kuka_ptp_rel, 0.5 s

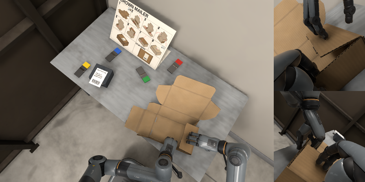R joints 28 36 -15 100 91 -90 -57, 525 -118 902, -3 24 -97, -13 96 24, 54, tips 17 13 124, 27 84 125, 6 83 124, -16 81 121. L joints 16 16 -58 118 -16 -95 63, 453 -11 850, 8 1 -100, -100 -4 -8, 0, tips 17 -34 122, 24 -52 124, 6 -50 124, -14 -42 57. Torso joints 629. Base. Camera 359 163 1827, 28 14 -95, 49 -87 1

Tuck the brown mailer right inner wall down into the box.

R: PTP_REL {A1 -0.46, A2 0.02, A3 0.29, A4 0.27, A5 0.23, A6 0.13, A7 -0.34}
R: GRIP(53.2)
R: SET_index({index_x 0.0, index_y -2.2, index_z -0.3})
R: SET_middle({middle_x 0.0, middle_y -3.2, middle_z 0.5})
L: PTP_REL {A1 1.92, A2 -1.66, A3 1.44, A4 2.48, A5 0.84, A6 -4.70, A7 -2.49}
L: GRIP(37.0)
L: SET_thumb({thumb_x -0.1, thumb_y 20.3, thumb_z 1.5})
L: SET_index({index_x 2.4, index_y -21.2, index_z 1.1})
L: SET_middle({middle_x 0.0, middle_y -23.4, middle_z 0.1})
L: SET_ring({ring_x -0.2, ring_y 1.5, ring_z 5.7})
